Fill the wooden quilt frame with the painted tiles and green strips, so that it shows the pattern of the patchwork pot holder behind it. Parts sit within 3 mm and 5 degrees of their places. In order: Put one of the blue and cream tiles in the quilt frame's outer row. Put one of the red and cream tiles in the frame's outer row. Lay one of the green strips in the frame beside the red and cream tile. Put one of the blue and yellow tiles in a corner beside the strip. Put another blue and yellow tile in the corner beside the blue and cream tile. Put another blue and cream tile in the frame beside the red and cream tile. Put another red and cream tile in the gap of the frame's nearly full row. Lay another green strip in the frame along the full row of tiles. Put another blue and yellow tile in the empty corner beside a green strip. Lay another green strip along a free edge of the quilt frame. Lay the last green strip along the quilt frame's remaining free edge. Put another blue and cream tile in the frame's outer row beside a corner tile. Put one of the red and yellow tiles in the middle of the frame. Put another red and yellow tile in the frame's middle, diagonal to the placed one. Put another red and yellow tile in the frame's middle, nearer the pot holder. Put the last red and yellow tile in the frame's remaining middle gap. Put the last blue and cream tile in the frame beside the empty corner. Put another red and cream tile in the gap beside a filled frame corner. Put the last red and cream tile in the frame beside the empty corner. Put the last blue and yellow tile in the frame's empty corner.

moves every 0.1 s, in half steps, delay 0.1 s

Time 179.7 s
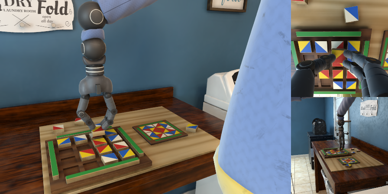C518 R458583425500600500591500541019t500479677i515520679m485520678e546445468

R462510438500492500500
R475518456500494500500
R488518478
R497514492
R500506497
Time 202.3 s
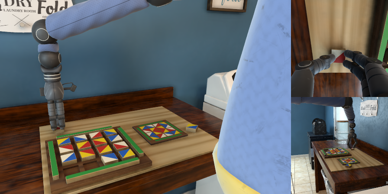C518 R412594453500600500541500409020t500478676i515520678m485520678e513467446

Ri500494500m500500499
Rt500503499i500498499m500498499
Rt500507498i500496498m500496498
Rt500510497i500494497m500494498
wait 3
R500490497
R500480497
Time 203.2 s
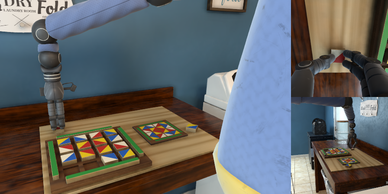C518 R412594453500600500541500409019t500477677i515519678m485519678e513467446

R501462496500502500500
R504450493500504500500
R512450481500510500500e508474510
R524462468500518500500e516482518
R537476450500532500500e525492526
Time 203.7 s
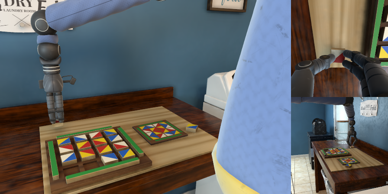C518 R413585452500600500537500407019t500477677i515519678m485519678e516461449

R549490434500542500500e528488526
R559498421500550497500e529494524
R561498415499554499500e529502524
R564500412499556499500e528498520
R563492416499556499500
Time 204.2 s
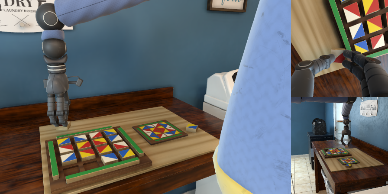C518 R426583435500600501500501400019t500477677i515519678m485519678e525458456

R565498413497556497500
R562500414497556497500
R563498416500556497500e503478503
R564500412500556497500
R562496414499556499500
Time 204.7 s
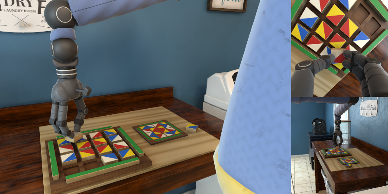C518 R440583415499600500456500410019t500477677i515519678m485519678e531458460

R562500414499556499500
R559500424499552499500
R555504428499548499500
R541512443499536499500e484478491
R525518461500524497500e477472487
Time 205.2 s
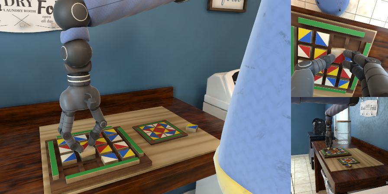C518 R456583395500600500419500441019t500477677i515519678m485519678e533463461

R510516480500512497500
R507516490
R501504501
R501502499500500500500
R500498497
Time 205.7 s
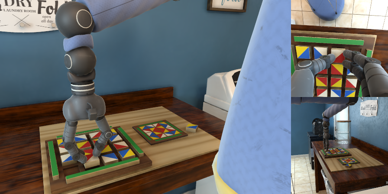C518 R461587388501600500411501455019t500477677i515519678m485519678e530461459

hold
R500500497
R500504497
R500508497
R500510497
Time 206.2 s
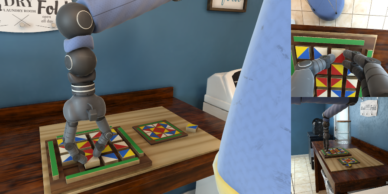C518 R461588388501600500411501455019t500477677i515519678m485519678e529461459

R500510497
R500510497
R500508497
hold
hold
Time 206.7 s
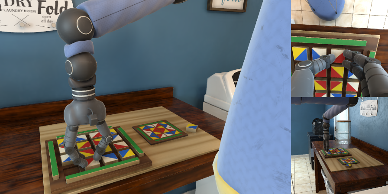C518 R462591388501600500411501455019t500477677i515519678m485519678e529464459

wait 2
Rt500508497i500495498m500495498
R498496496t500503499i500499499m500499499
Rt500498500i500504500m500504500
R500494497t500496500i500506500m500506500
R500490497i500506500
R501484499500498500500
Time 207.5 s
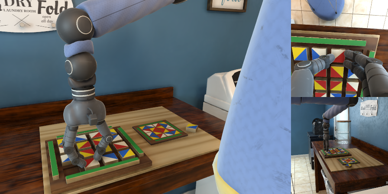C518 R461590388501600500411501455025t500475677i515523678m485523678e529463459

R510480507
R523480516500496500500t500501500i500499500m500499500
R542486531500490500500i500499500m500499500
R560492544500486500500e566486541
R574496559500484500500e580484543
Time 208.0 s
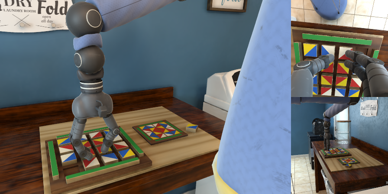C518 R466587391500600500413500451027t500474677i515524678m485524678e535461463

R579498564500484500500e594488548
R584500565500482500500e598490546
R584498563500482500500e602490542
R582494564501482499500e605488539
R585502564501482499500e605492533
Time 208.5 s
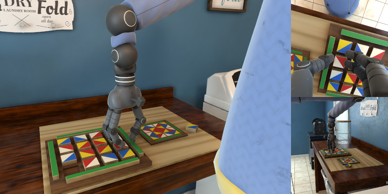C518 R489587410499600500422499437027t500475677i515524678m485524678e559456474

R581496566501482499500
R582496567500482500500
R585502564500484500500
R584496565501484499500e617488517
R582498564501482499500e612490510
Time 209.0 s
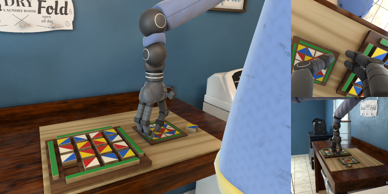C518 R511587427499600500433499426027t500475677i515524678m485524678e588454482

R581496566501482499500e616492506
R584498565501482499500e620496501
R584496565500482500500e619496494
R582500564500482500500e614498490
R582504561501484499500e611500488
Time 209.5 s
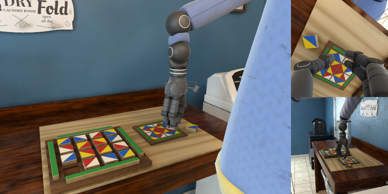C518 R533587445499600499447499416027t500475677i515524678m485524678e618452482

R574502559503484500500e598502484
R563506549501486499500e587506485
R544504535501490499500e560508487
R528502520e534504493
R513500506501498499500
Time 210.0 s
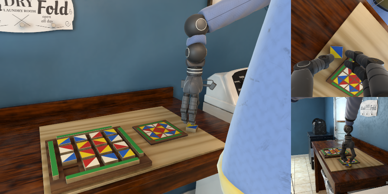C518 R549589458499600500457499410027t500475677i515524678m485524678e642452479

hold
hold
hold
hold
hold
R500510497
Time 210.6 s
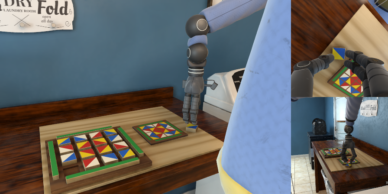C518 R550589458500600500457500410027t500475677i515524678m485524678e643452478

R500522497e506526500
R500526497
R500520497e513532498
R500510497e510524498
hold
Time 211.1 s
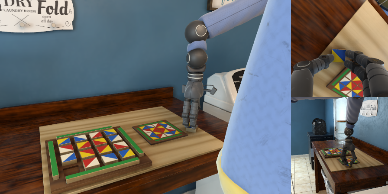C518 R550594458500600500457500410027t500475677i515524678m485524678e643457478

hold
hold
Rt500504500i500496500m500496500
hold
Rt500505500i500496500m500495500
Rt500505500i500495500m500495500
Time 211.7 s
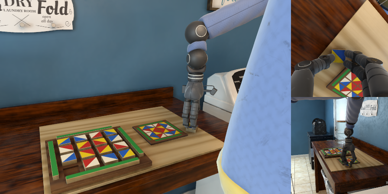C518 R550594458500600500457500409021t500477676i515521678m485521678e643458478

Rt500505500i500495500m500495500
Rt500501500i500499500m500499500
Rt500504498i500498499m500497499
Rt500507497i500495498m500495498
Rt500508497i500494498m500494498
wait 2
R500490497
R501478496500498500500
R498462496
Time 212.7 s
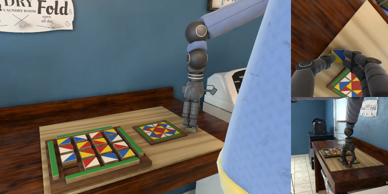C518 R550593458500600500457500410019t500479677i515520678m485520678e644458478

R495450493500498500500
R482450484500490500500
R469460472500478500500
R446478456500462500500e441484514
R428490443500448500500e406490517
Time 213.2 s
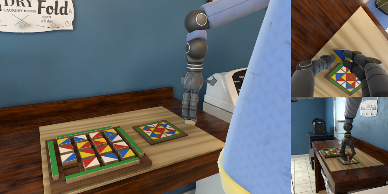C518 R547583456499600500465500406019t500479677i515520678m485520678e643454478

R416496432501440499500e390490519
R412496428500436500500e385494514
R410498426500436500500e383496510
R410498426500436500500e380498504
R410496426499436501500e379502496
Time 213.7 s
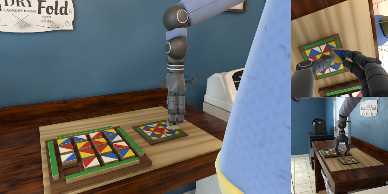C518 R526582440500600500517500401019t500479677i515520678m485520678e613451483

R410498426499434501500e383500491
R410496426499434501500e383498486
R410496426500436500500e380498480
R410498426501436501500e383500474
R412498425500436503500e390500470
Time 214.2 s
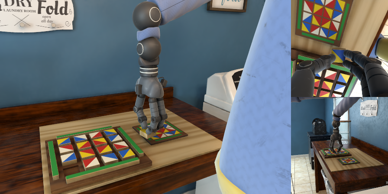C518 R502582422500600500569499428019t500479677i515520678m485520678e579450480

R412494428499436501500e394496465
R412496428499436501500e393494460
R410498426499436501500e393496454
R410498426500434503500
R410498426500434503500
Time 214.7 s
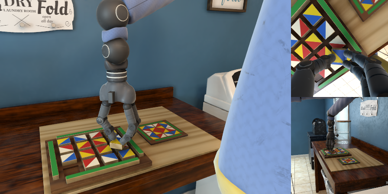C518 R479582403501600499598499478019t500479677i515520678m485520678e548448469

R412498428500436500500
R417498430500440500500
R426502438500446503500
R444510452500458503500e446500459
R462518468499472501500
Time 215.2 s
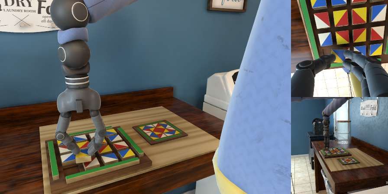C518 R456583386501600500594499534019t500479677i515520678m485520678e523447454

R481518483499486501500
R494512495
R500506497
R500502497501500501500
hold
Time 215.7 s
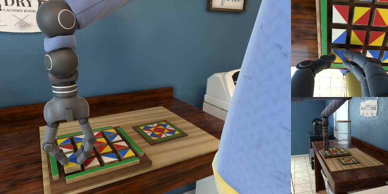C518 R451587382500600499589500546019t500479677i515520678m485520678e518449450

R500498494
hold
R498504496
R497510497
R497512497
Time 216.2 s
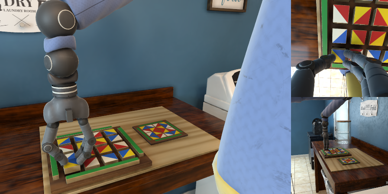C518 R451587382500600500589500546019t500479677i515520678m485520678e517449450

R500510497
R500510497
R500508497
R500504497
hold
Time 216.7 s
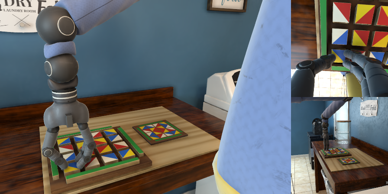C518 R451591382500600500589500546019t500479677i515520678m485520678e516452449

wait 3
R500498497t500505498i500497498m500496498
R500496497t500499499i500501499m500501499
R500494497t500495500i500504500m500505500
R500488497t500495500i500505500m500505500
R503478497t500495500i500505500m500505500
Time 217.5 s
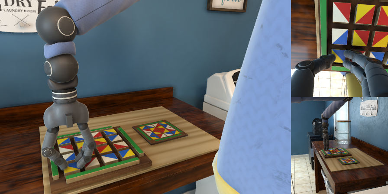C518 R451591382500600500589500546021t500477676i515521678m485521678e517452449

R504456498t500489500i500511500m500511500
R508438500t500482500i500518500m500518500
R517422502t500481500i500519500m500519500
R527414506e532438515
R536408508i500507500e540432518
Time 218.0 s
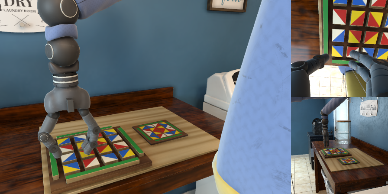C518 R453579383500600500589500546059t500458677i515540678m485540678e520444451

R543410509e548436522
R547418511e551448525
R547428511e549450520
R537450507e539466517
R523468505
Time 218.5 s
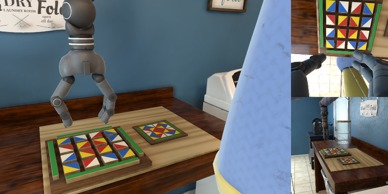C518 R464557386499600500589501546071t500452676i515546678m485546678e532427457

R510484501
hold
hold
hold
hold
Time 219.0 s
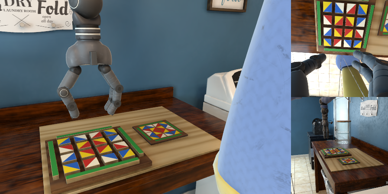C518 R467553387500600500589500546071t500452676i515546678m485546678e535424458

hold
hold
hold
hold
hold
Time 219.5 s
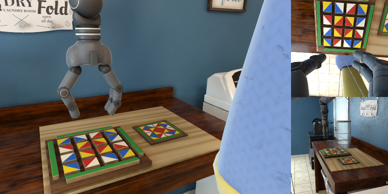C518 R467553387500600500589500546071t500452676i515546678m485546678e536424458

hold
hold
hold
hold
hold
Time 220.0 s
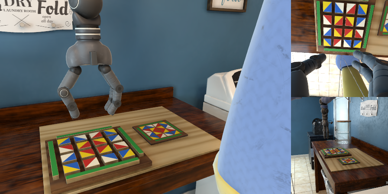C518 R467553387500600500589500546071t500452676i515546678m485546678e536424458

done
